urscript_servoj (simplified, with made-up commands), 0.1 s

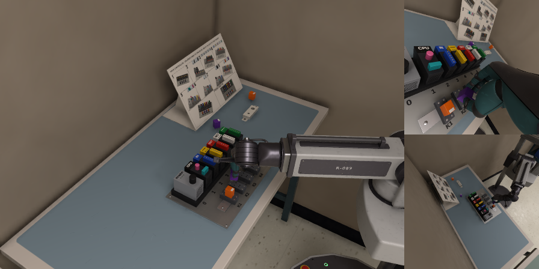R joints -12 89 0 -38 -89 93, 562 -11 135, 4 -1 -100, 17 -98 2, 17, tips 15 32 121, 23 64 123, 6 65 123, -8 29 64, -17 31 56. Torso joints 698. Base. Camera 448 968 1142, 18 -74 -65, -97 -24 1
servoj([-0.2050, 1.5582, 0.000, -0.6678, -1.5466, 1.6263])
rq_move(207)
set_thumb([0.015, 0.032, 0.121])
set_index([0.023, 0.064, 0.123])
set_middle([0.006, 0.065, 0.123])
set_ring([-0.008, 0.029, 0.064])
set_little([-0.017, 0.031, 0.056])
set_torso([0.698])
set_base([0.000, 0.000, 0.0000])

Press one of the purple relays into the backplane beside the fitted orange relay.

servoj([-0.1740, 1.5530, 0.017, -0.6589, -1.6899, 1.8034])
rq_move(248)
set_thumb([0.015, 0.044, 0.117])
set_index([0.022, 0.058, 0.121])
set_middle([0.006, 0.059, 0.120])
set_ring([-0.008, 0.028, 0.063])
set_little([-0.017, 0.031, 0.058])
